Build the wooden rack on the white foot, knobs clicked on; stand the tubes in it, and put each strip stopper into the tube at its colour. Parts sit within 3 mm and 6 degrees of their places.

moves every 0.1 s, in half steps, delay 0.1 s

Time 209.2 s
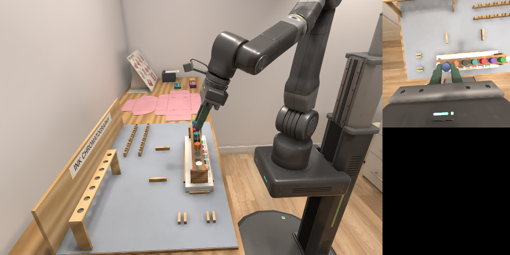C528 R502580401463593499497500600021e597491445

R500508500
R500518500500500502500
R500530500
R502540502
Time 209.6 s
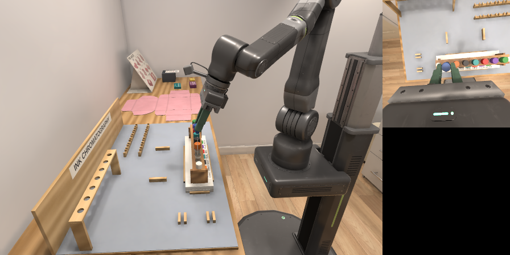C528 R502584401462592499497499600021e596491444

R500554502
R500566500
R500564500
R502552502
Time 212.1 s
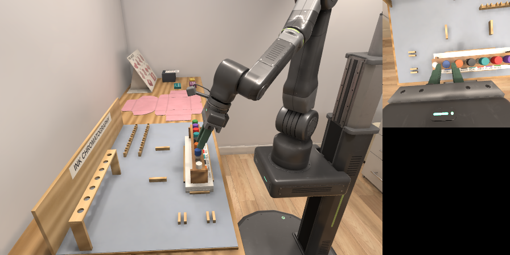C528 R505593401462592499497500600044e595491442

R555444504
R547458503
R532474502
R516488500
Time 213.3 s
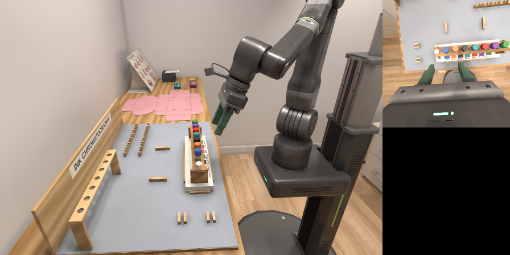C528 R516583401462592499497500600059e605492453

hold
hold
hold
hold
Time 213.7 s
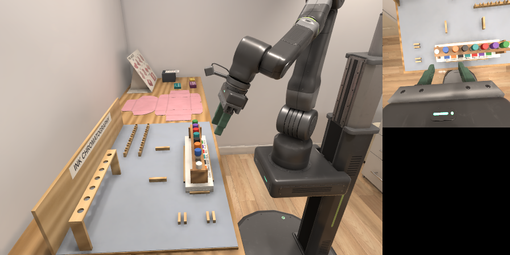C528 R516583401462592499497500600059e605492453

done
